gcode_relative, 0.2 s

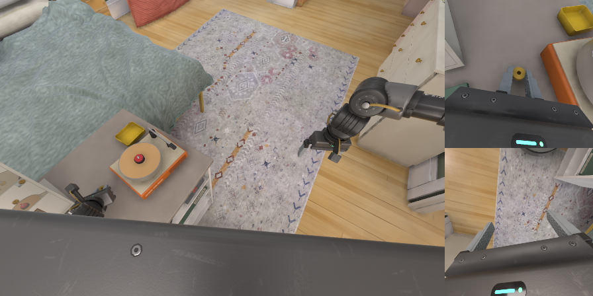R 482 -299 136, 1 -1 -100, 0 100 -1, 110. L 315 507 26, 62 38 -68, 52 -85 1, 24. Base. Camera 116 37 755, 51 2 -86, 8 -100 2

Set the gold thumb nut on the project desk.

T2 G91 G1 X-0.9 Y0.0 Z-3.5 A2.3 B-4.6 C0.2 S0.0
